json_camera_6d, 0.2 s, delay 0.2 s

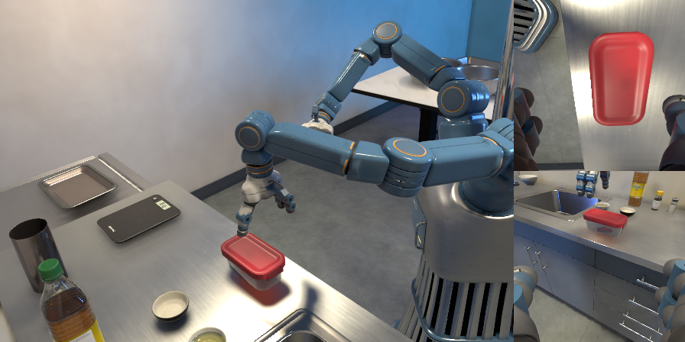R 160 -71 1351, -36 68 -64, -91 -11 40, 110, tips 0 -67 116, 15 66 117, -15 66 117. L 19 104 1039, 10 88 47, -76 37 -53, 113, tips 0 68 116, 15 -67 117, -15 -67 117. Camera 751, -10 -88 -47
{"right": {"position": [0.160, -0.071, 1.351], "rotation": [-0.203, -0.722, -0.661, -0.912, -0.107, 0.397], "gripper": 0.110, "thumb": [0.000, -0.067, 0.116], "index": [0.015, 0.066, 0.117], "middle": [-0.015, 0.066, 0.117]}, "left": {"position": [0.019, 0.104, 1.039], "rotation": [0.644, 0.305, -0.701, -0.758, 0.374, -0.534], "gripper": 0.113, "thumb": [0.000, 0.068, 0.116], "index": [0.015, -0.067, 0.117], "middle": [-0.015, -0.067, 0.117]}}

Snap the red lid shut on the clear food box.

{"done": true}
